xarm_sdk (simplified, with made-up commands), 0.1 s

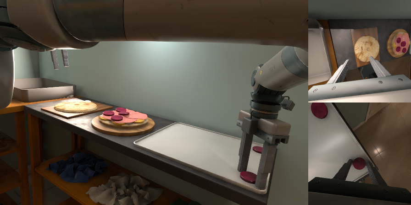R 361 -667 18, 0 0 -100, -84 -54 0, 62. L 684 291 225, -6 -26 -96, -21 -94 27, 80. Base. Camera -198 -564 307, 92 32 -22, 34 -94 8
right.set_servo_cartesian([360.5, -667.0, 17.9, 179.8, 0.2, -57.2])
right.set_gripper_position(412)
left.set_servo_cartesian([683.9, 290.8, 224.9, 164.4, -0.1, -12.5])
left.set_gripper_position(531)
base.move(0.0, 0.0, 0.0)

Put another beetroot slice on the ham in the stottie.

right.set_servo_cartesian([359.9, -666.5, 17.5, 179.8, 0.2, -57.2])
right.set_gripper_position(306)
left.set_servo_cartesian([684.0, 290.7, 224.9, 164.3, -0.1, -12.5])
base.move(0.0, 0.1, 0.0)
